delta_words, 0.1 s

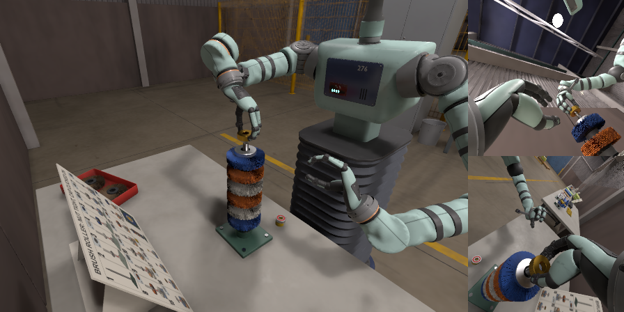R 31 238 580, 0 100 0, 56 0 -83, 34, tips 13 15 105, 20 61 105, 6 62 105. L 179 294 492, -86 0 51, 0 100 0, 29, tips 13 -19 105, 21 -60 105, 6 -60 105. Base. Camera 585, 0 46 89, 100 0 0

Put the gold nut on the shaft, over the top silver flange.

R down 8 cw 10 close 15t502525493i499488497m499488496 L right 0 close 1t500501500i500500500m500500500 B500500500
